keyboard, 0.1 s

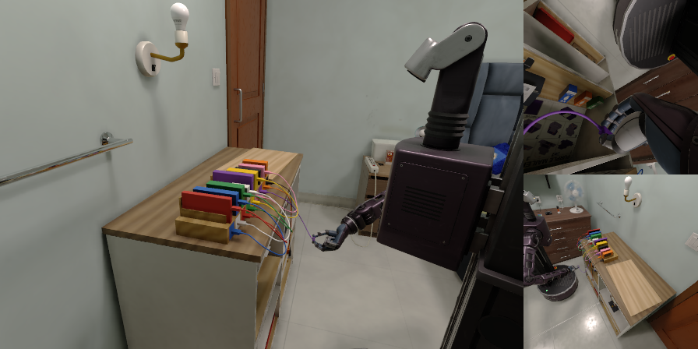R 207 550 836, -100 0 3, -2 80 -60, 8, tips 12 27 104, 20 47 106, 5 48 105, -8 35 47, -18 34 43. Base. Camera 1214, 1 34 94, 100 -3 0

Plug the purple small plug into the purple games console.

> r17 s6 k6 q3 l3 x8
